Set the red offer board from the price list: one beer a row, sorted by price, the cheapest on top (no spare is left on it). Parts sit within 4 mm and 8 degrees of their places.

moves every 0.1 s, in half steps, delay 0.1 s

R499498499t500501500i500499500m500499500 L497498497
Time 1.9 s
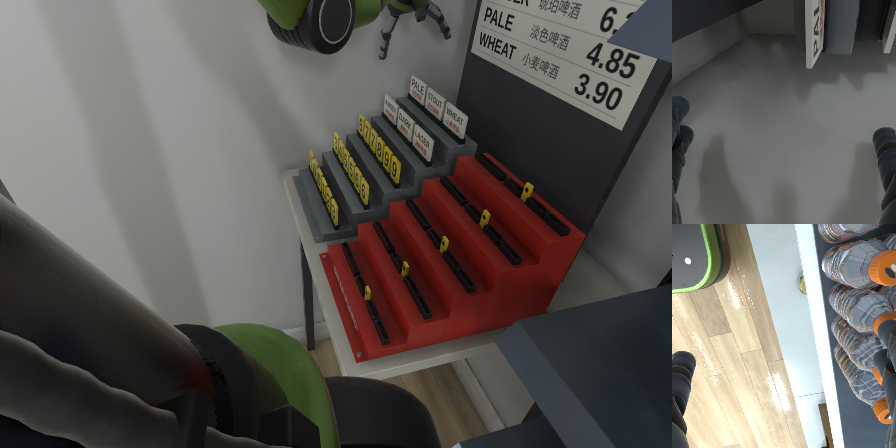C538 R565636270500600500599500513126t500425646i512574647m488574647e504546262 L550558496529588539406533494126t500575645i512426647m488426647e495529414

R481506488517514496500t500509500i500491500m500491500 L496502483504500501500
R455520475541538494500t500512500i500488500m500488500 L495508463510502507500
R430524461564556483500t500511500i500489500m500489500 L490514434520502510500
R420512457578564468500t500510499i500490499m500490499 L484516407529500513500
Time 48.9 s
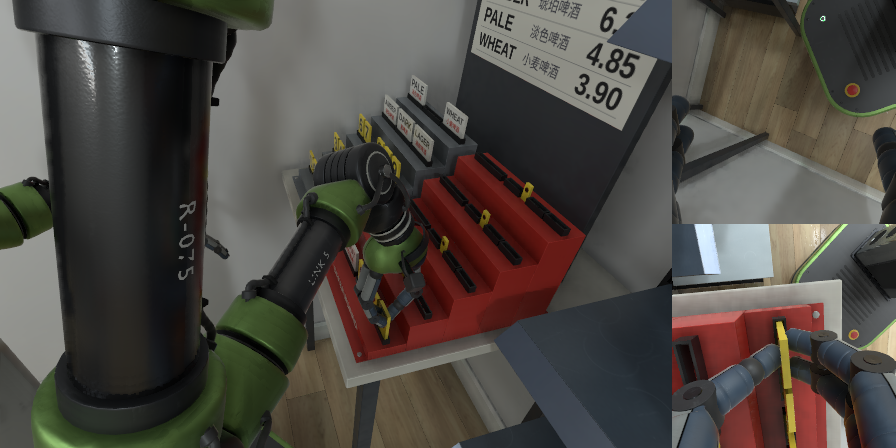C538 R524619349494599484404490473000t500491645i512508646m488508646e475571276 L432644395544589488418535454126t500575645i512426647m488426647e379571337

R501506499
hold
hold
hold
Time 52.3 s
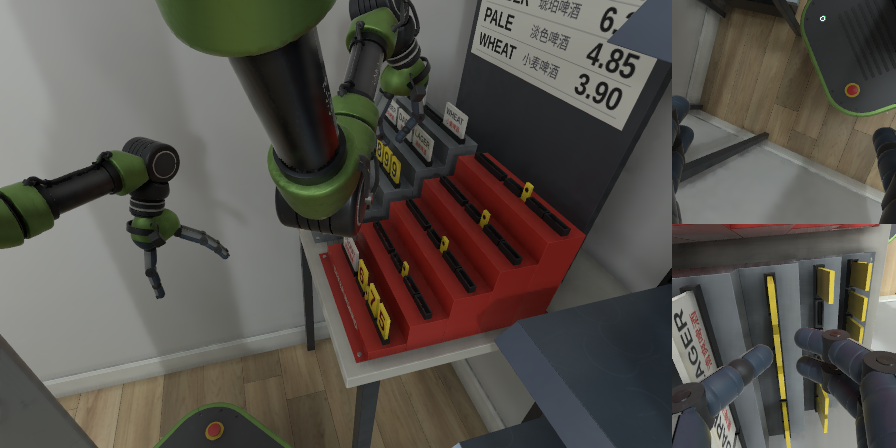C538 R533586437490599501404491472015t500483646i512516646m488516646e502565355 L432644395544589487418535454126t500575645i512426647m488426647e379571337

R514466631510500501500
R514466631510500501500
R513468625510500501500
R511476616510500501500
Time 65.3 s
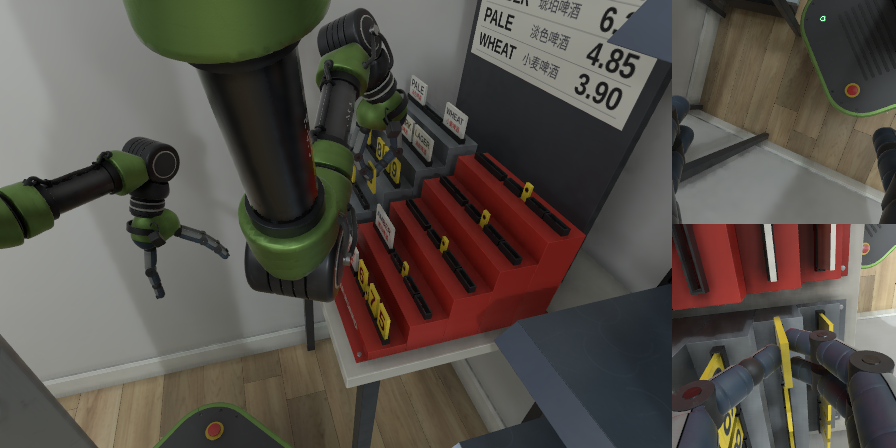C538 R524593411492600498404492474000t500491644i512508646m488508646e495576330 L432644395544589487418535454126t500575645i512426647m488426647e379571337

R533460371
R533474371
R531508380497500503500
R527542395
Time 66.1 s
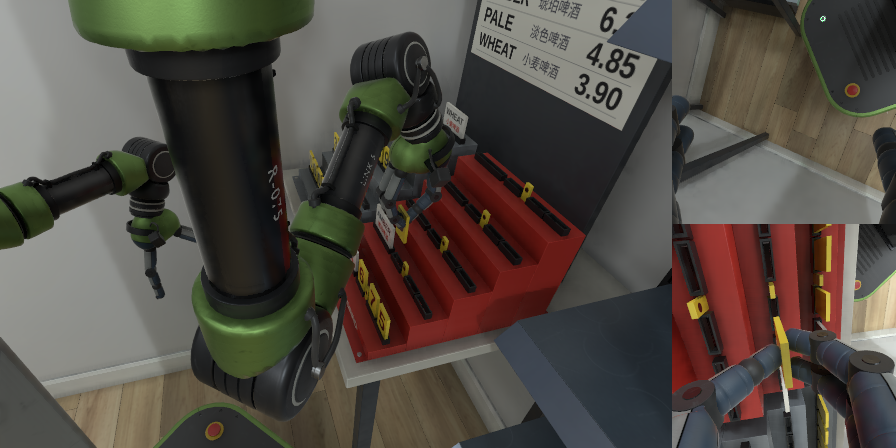C538 R533596378490599497404489474000t500491644i512508646m488508646e489579306 L432644395544589488418535454126t500575645i512426647m488426647e379571337

R499536499
R500516500
hold
hold
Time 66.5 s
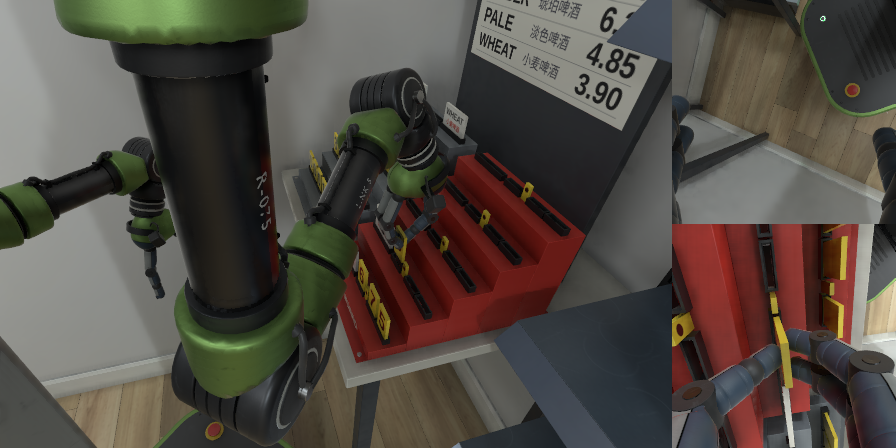C538 R533605378490599497404489474000t500491644i512508646m488508646e487578302 L432644395544589487418535454126t500575645i512426647m488426647e379571337

hold
R499502499
R500506500
R501512499499500501500
R501514499497500503500
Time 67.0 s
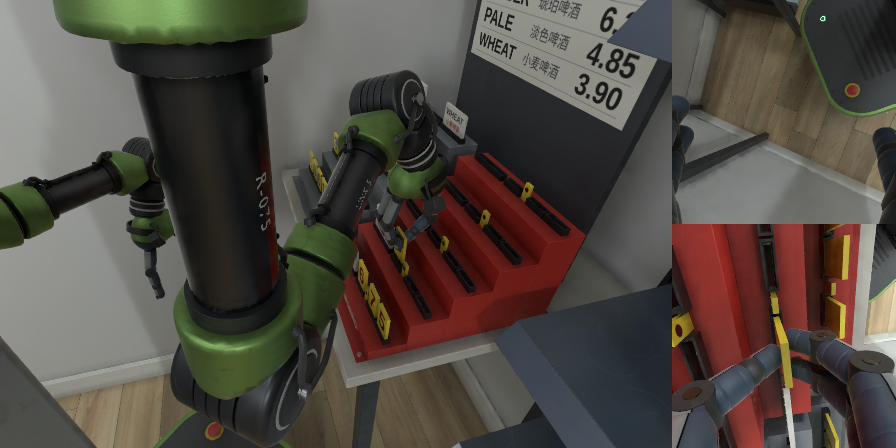C538 R533606378490599497404489474000t500491644i512508646m488508646e487578302 L432644395544589487418535454126t500575645i512426647m488426647e379571337

R501514499
R501514499499500504500
R500514500
R500514500
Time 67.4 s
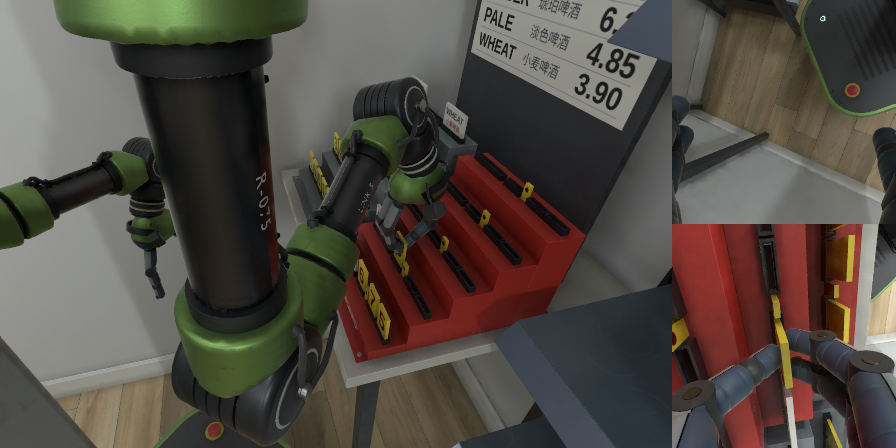C538 R533608378487599496404487474000t500491644i512508646m488508646e487578302 L432644395544589487418535454126t500575645i512426647m488426647e379571337

R499512499
hold
hold
hold
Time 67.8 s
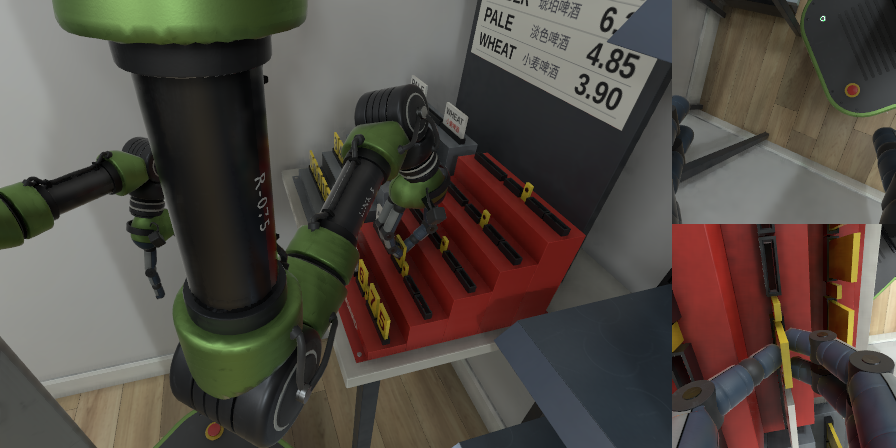C538 R533610378487599496404487474000t500491644i512508646m488508646e487578302 L432644395544589487418535454126t500575645i512426647m488426647e379571337

Rt500512495
Rt500506498i500495498m500495498
Rt500500499i500501500m500501500
Rt500499500i500502500m500502500
Rt500497500i500503500m500503500
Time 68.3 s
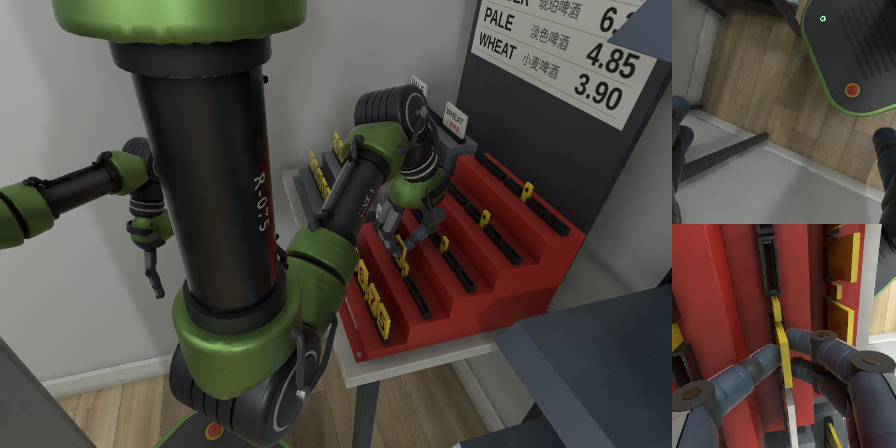C538 R533610378487599496404487474003t500490645i512510647m488510646e487578302 L432644395544589487418535454126t500575645i512426647m488426647e379571337

Rt500497500i500503500m500503500
hold
Ri500502500m500502500
Rt500499500
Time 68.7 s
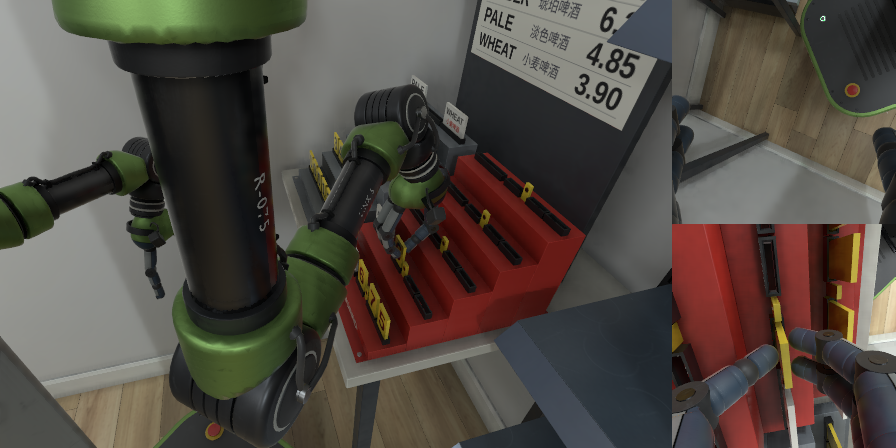C538 R533610378487599496404487474008t500487645i512512647m488512646e487578302 L432644395544589487418535454126t500575645i512426647m488426647e379571337

R500486500t500496501i500504500m500503500
R500466500
R489442515
R475428537500500497500i500501500
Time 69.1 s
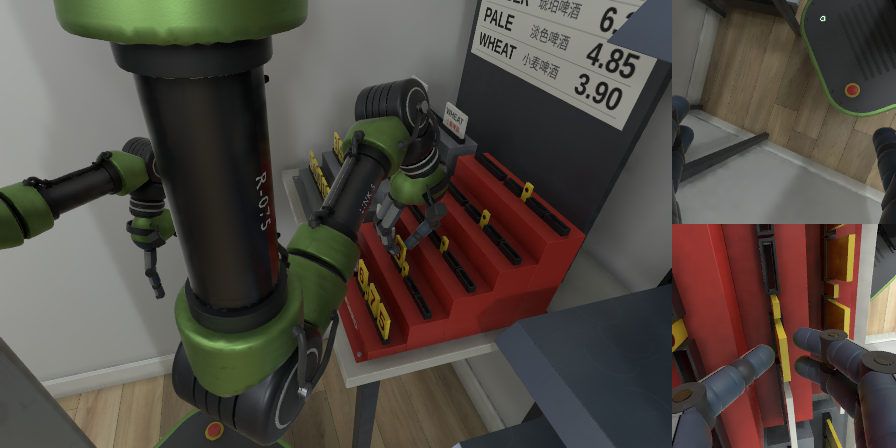C538 R533605378487599496404487474014t500484646i512516647m488515646e487579303 L432644395544589487418535454126t500575645i512426647m488426647e379571337

R455442565m500501500
R438474587500500497500
R428508600501500499500
R425528607503500497500
